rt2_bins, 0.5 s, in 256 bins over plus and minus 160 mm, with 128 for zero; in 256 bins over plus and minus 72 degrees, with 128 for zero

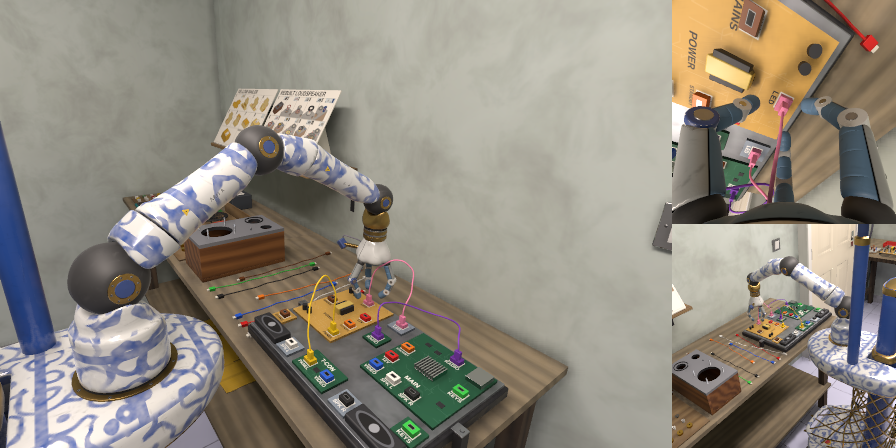R 638 21 93, -1 2 -100, 100 -6 -1, 52, tips 0 -39 147, 27 15 147, -27 16 146. Base. Camera 17 -637 588, 57 75 -33, 80 -60 2

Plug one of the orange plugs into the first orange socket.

0 128 128 175 128 128 128 159 128 128 128 128 128 128 128 128 128 128 128 128
